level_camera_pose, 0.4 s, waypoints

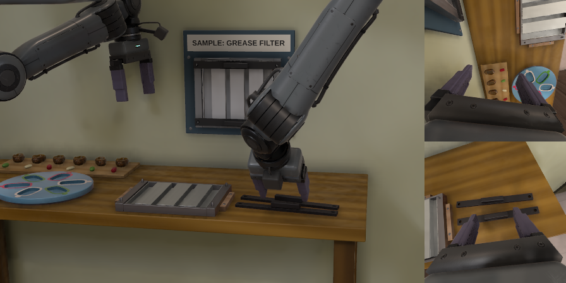R 135 414 1342, 22 74 63, 94 0 -33, 73. L -185 260 1648, 10 99 -3, -51 3 -86, 94. Camera 460, 0 23 97, 100 2 0
R534603586522574563594500467073 L454565662510599497449503414094

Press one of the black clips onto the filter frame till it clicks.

R535608590522575563594500466065
